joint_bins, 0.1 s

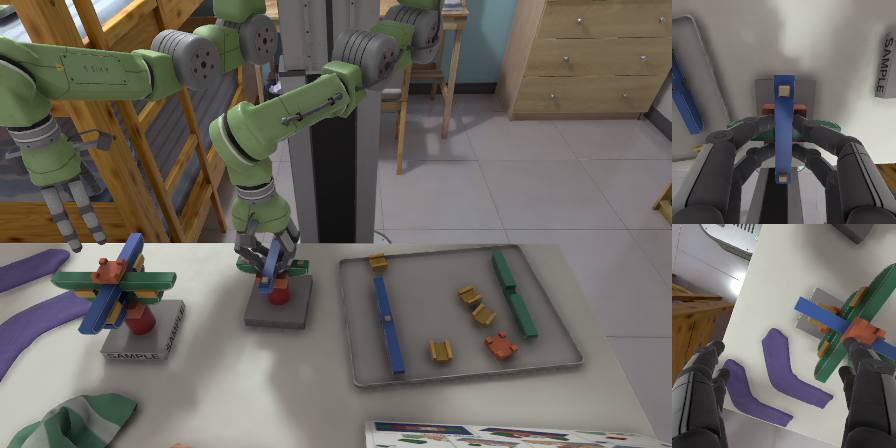R joints 35 -6 88 32 118 150 60, 447 -455 226, 0 0 -100, 92 39 0, 126, tips 18 -74 147, 18 74 147, -18 74 147, -18 -74 147. L joints -40 20 59 17 139 118 -100, 497 -144 136, 2 2 -100, -18 -98 -2, 13, tips 19 14 146, 18 -15 146, -18 -15 146, -18 15 145. Torso joints 720. Base. Camera 1000 -44 688, -73 3 -69, 6 100 -3

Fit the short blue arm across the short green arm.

128 128 128 128 128 128 128 255 128 128 128 128 128 128 128 128 128 128 128 128 128 128 128 128 128 128 128 31 128 129 128 128 126 127 128 127 128 128 129 127 128 128 128 128
